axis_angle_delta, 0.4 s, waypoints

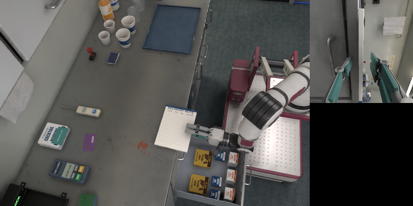R 514 -447 926, -5 -100 0, 1 0 100, 44. Camera 1015 -366 2047, -47 -21 -86, -24 96 -10

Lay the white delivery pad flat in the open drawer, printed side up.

position: 0.0 -0.8 0.0; rotation: 0.93 -0.25 0.28 0.2
